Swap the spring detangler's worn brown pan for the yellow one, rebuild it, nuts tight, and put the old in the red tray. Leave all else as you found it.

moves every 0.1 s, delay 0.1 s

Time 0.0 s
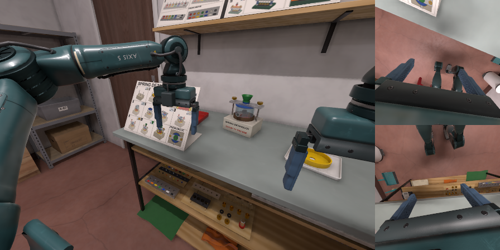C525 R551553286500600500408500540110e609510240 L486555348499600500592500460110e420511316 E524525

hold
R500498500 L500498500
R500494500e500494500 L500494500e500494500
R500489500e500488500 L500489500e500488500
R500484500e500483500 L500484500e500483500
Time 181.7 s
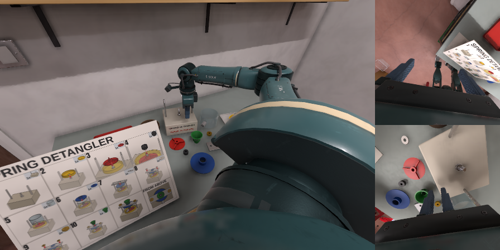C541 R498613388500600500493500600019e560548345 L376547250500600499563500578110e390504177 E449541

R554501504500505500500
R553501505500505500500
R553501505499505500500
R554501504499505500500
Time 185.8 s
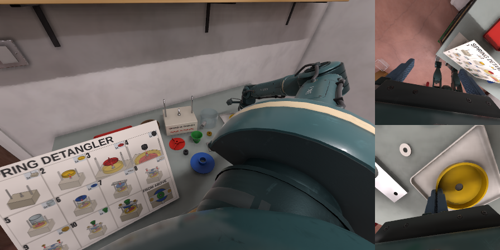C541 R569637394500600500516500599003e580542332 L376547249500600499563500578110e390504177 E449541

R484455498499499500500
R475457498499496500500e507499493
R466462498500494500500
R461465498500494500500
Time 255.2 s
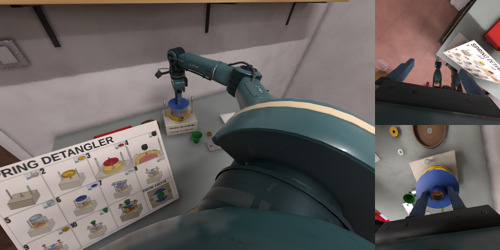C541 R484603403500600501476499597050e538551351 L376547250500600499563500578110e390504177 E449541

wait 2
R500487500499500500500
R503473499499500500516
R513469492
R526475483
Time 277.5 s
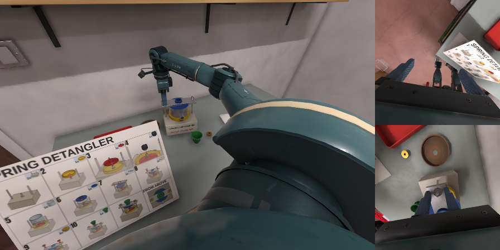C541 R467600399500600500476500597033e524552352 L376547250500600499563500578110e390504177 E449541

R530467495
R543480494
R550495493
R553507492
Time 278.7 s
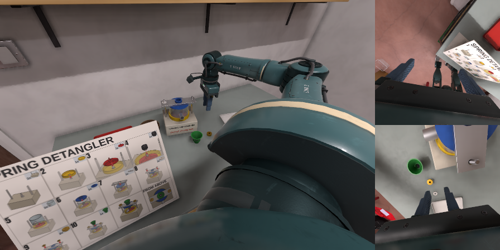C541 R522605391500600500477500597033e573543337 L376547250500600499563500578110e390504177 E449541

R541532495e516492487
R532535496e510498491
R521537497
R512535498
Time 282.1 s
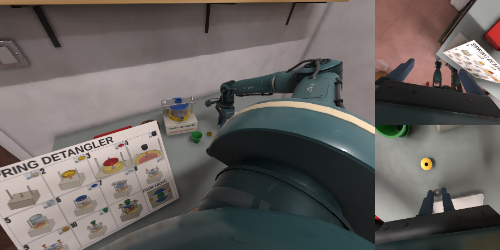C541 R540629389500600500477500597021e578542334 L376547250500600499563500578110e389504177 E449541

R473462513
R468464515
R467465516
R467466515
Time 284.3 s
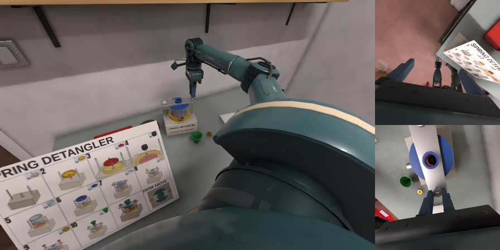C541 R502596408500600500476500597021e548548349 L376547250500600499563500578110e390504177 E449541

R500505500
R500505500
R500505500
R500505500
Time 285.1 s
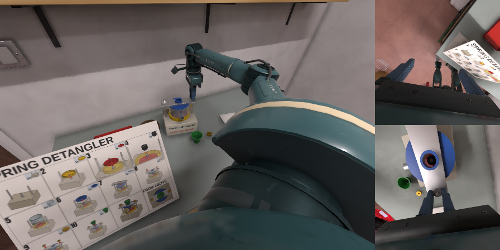C541 R502600408500600500476500597021e549549349 L376547250500600499563500578110e390504177 E449541

R500504500
hold
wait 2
R500501500500500500512
hold
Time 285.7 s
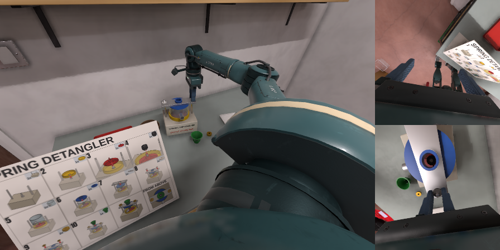C541 R502601408500600500476500597021e549550349 L376547250500600499563500578110e390504177 E449541

hold
hold
hold
hold
R500487500
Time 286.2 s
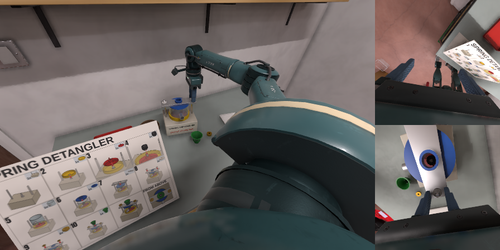C541 R502602408500600500476500597033e549550349 L376547250500600499563500578110e390504177 E449541

R497474498
R488466491
R477466483500500500503
R467479476
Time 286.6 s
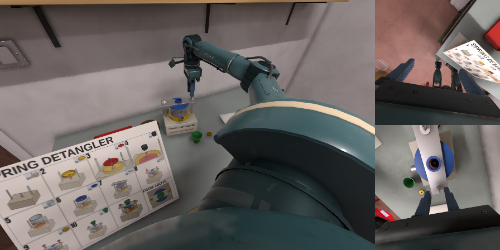C541 R498590405500600500476500597035e548547350 L376547250500600499563500578110e389504177 E449541

R461495471
R459507470
R459513470
R461520471
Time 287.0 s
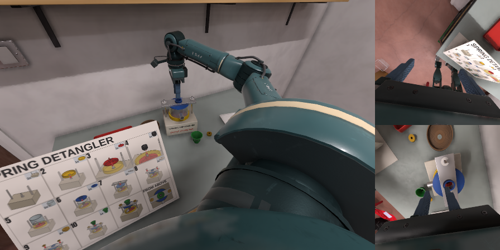C541 R481589393500600500476499597036e543548351 L376547250500600499563500578110e390504177 E449541

R463526473
R464528474
R464528474500500500500
R463528474
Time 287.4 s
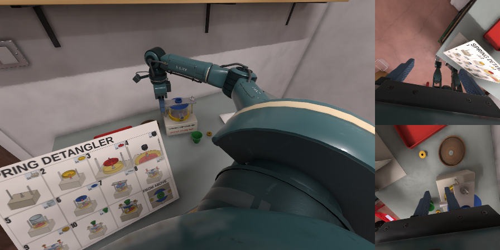C541 R465600380500600500476500597036e535552352 L376547250500600499563500578110e390504177 E449541

R464529474
R467531476
R470532479500501500500
R478536485
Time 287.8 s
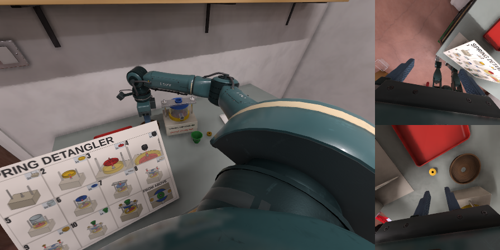C541 R450613369500600500476500597036e524558351 L376547250500600499563500578110e390504177 E449541

R486538490
R494535495
R498528498
R500515500
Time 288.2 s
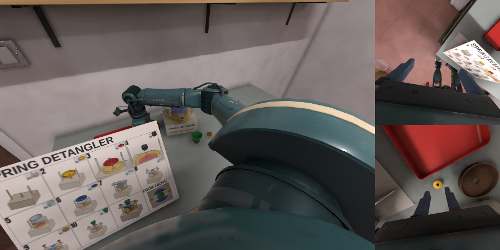C541 R445629365500600500477500597036e517565349 L376547250500600499563500578110e390504177 E449541

R500505500
hold
hold
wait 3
R500508501
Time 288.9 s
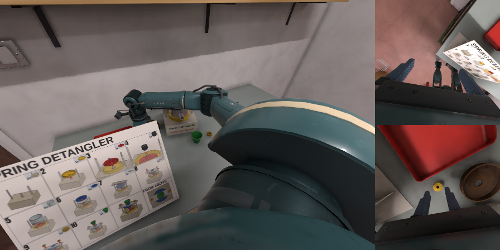C541 R445631365500600500477500597036e517567348 L376547250500600499563500578110e390504177 E449541

R500517501
R500521501
R499519501
R499514500
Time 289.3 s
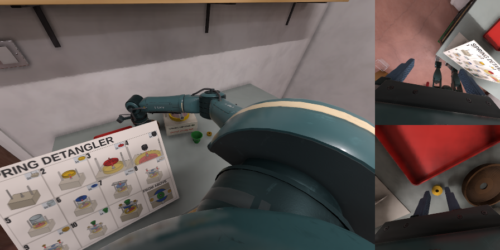C541 R445638366500600500477500597036e516569347 L376547250500600499563500578110e390504177 E449541

R500509499
R500505500
hold
R500500500
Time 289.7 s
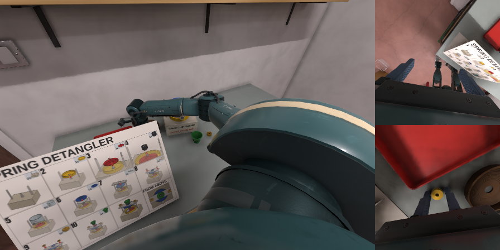C541 R444642366500600500477500597036e515571346 L376547250500600499563500578110e390504177 E449541

R500499500500500500484
hold
hold
R500500500
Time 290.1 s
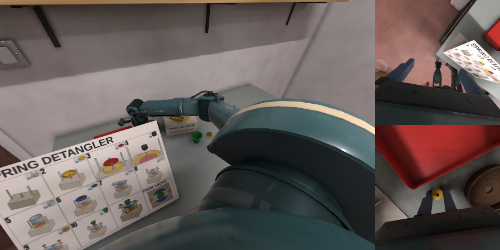C541 R444642366500600500477500597026e515571346 L376547250500600499563500578110e390504177 E449541

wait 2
R500486500
R501471501
R504458505500498500500
R507453509500493500500
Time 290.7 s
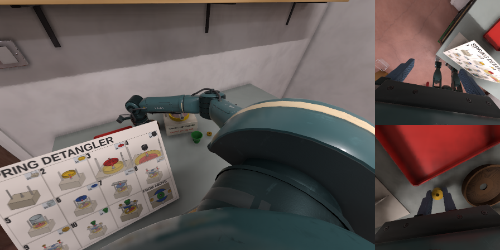C541 R445635366500600500477500597025e516568347 L376547250500600499563500578110e390504177 E449541

R510451515500481500500
R514454520500470499500
R516455523499466500500
R517455524499467500500
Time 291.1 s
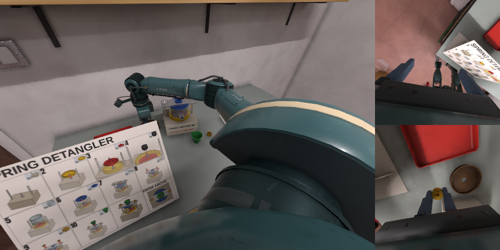C541 R449615372500600501452499588025e521559351 L376547250500600499563500578110e390504177 E449541

R517455525500468500500
R517457525501467500500
R519463528501463500500
R521472531500459500500
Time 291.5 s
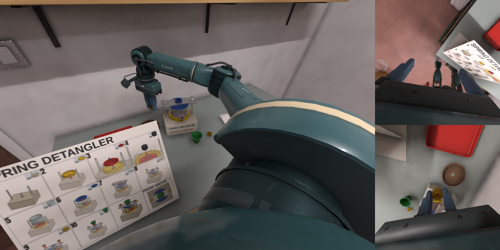C541 R456595383500600500416500554025e524550352 L376547250500600499563500578110e390504177 E449541

R520487531500457500500
R518501528501459500500
R512514519501474500500
R507520511
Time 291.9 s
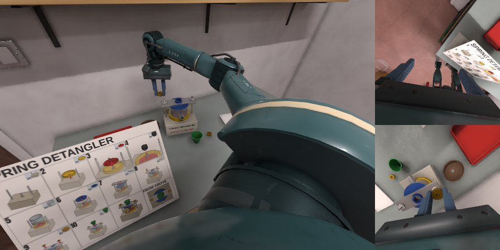C541 R465589396500600500400500495025e524546352 L376547250500600499563500578110e390504177 E449541

R503515505
hold
hold
hold
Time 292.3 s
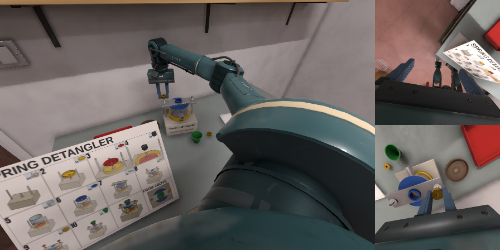C541 R467594399500600500401500487025e525548352 L376547250500600499563500578110e390504177 E449541

hold
hold
R500500500
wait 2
R500501500
R500503500
R500505500
R500505500
R500505500
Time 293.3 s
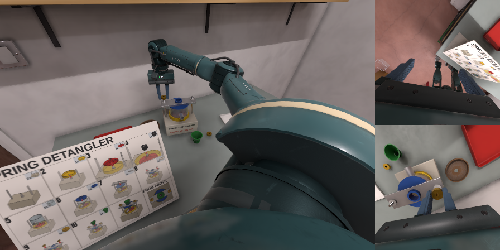C541 R467596399500600500401500487025e525549352 L376547250500600499563500578110e390504177 E449541

R500505500
R500505500
R500505500
R500504500
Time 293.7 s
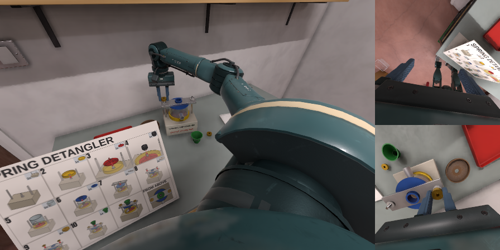C541 R467598399500600500401500487025e525549352 L376547250500600499563500578110e390504177 E449541

hold
hold
R500501500500503500500
R500501500500509500500
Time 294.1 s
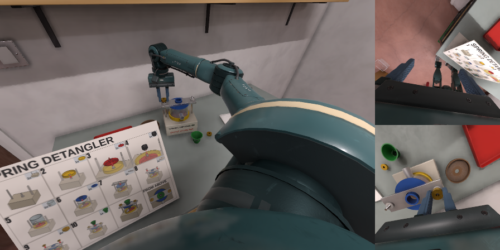C541 R467599399500600500401500487025e525550352 L376547250500600499563500578110e390504177 E449541

R500501500500527500500
R500501500500545500500
R500501500499553499500
R500501500499555500500
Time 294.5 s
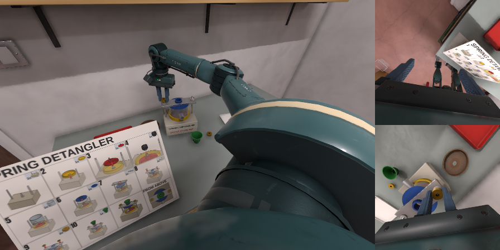C541 R467599399500600500407500536025e525550352 L376547250500600499563500578110e390504177 E449541

R500501500499555500500
R500501500499555499500
R500501500499555499500
R500501500499555500500
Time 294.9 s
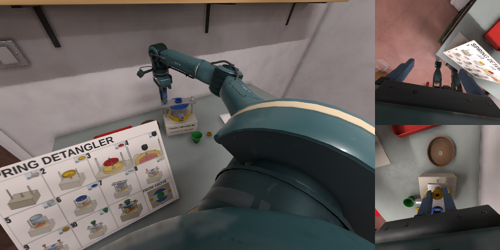C541 R467599399500600500463500593025e524551352 L376547250500600499563500578110e389504177 E449541

R500501500499556500500
R500501500499556499500
R500501500499555499500
R500501500499555500500e501498500
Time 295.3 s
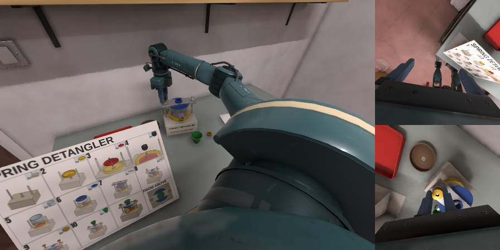C541 R467599399500600500545500589025e524552352 L376547250500600499563500578110e390504177 E449541

R500501500499555500500
R500501501499555500500
R500501500499555500500
R500501501499555500500
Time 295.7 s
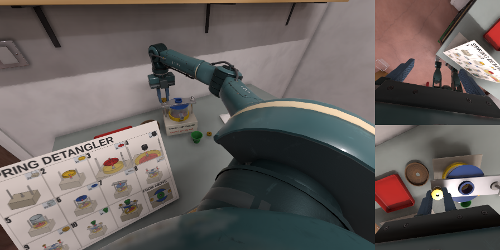C541 R467599399500600500596500527025e524551352 L376547250500600499563500578110e390504177 E449541

R500501500499555500500
R500501500499555500500
R500501500499555499500
R500501500499555499500
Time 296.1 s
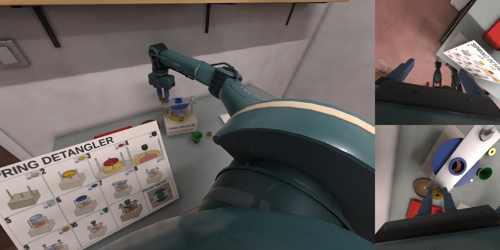C541 R467599399500600500585500447025e524552352 L376547250500600499563500578110e390504177 E449541

R500501500499556500500
R501501500499555500500
R501501500499555499500
R501501500499552499500
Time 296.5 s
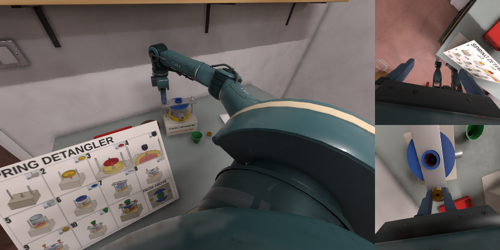C541 R467599399500600501518501402025e524553352 L376547250500600499563500578110e390504177 E449541

R500501500499532500500
R500501500499511500500
hold
hold
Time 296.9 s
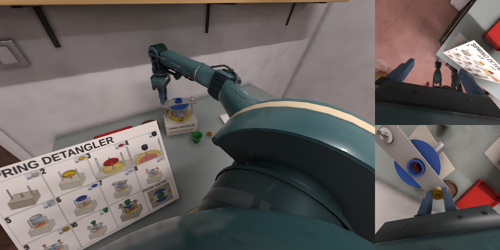C541 R467599399500600501478501402025e524554352 L376547250500600499563500578110e390504177 E449541

R500501500499497500510
R500501500499490500509
R500500500500472500500
R500499500500455500500
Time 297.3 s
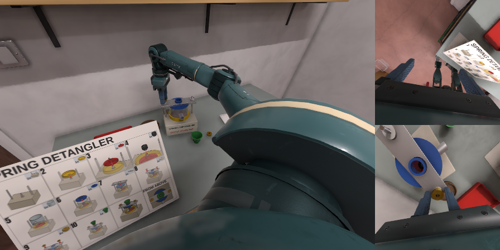C541 R467599399500600500490500400034e524554352 L376547250500600499563500578110e390504177 E449541

R500499500500447500500
R500500500500445501500
R500500500500445501500
R500500500501445500500
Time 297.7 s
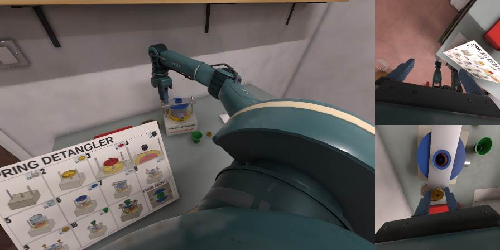C541 R467599399500600500564500424034e524553352 L376547250500600499563500578110e390504177 E449541

R500500500501445500500
R500500500500445500500
R500500500500444501500
R499500500500444501500
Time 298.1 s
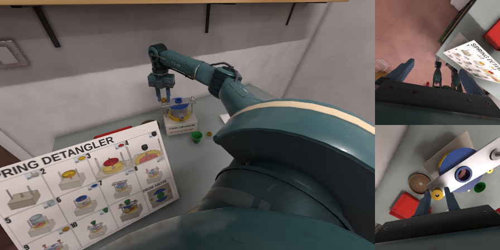C541 R467599399500600500600500497034e524552352 L376547250500600499563500578110e390504177 E449541

R500500500501445500500
R500500500501445500500
R500500500500445501500
R500500500500445501500
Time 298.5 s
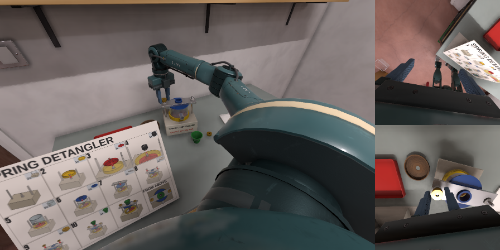C541 R467599399500600500569500572034e524551352 L376547250500600499563500578110e390504177 E449541

R500500500500445500500
R500500500500445500500
R500500500500445500500
R500500500501445501500
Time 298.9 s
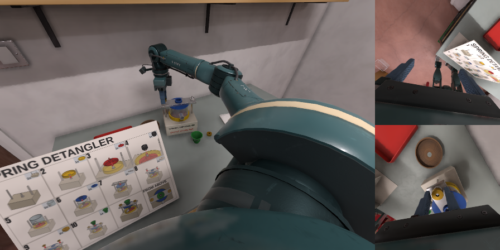C541 R467599399500600500493500600034e524551352 L376547250500600499563500578110e390504177 E449541

R500500500501444501500
R500500500500444500500
R500499500500445500500
R500499500500445500500
